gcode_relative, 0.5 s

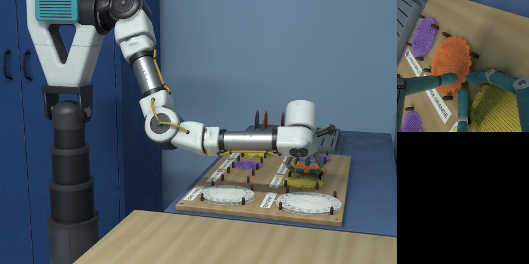R 102 -729 819, 75 0 -67, -67 0 -75, 17, tips 0 -15 199, 12 6 199, -14 8 200. Base. Camera -1578 -878 1300, 94 27 -22, 28 -96 0

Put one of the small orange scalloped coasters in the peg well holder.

G91 G1 X79.6 Y4.8 Z34.4 A9.4 B0.2 C-8.0 S18.3
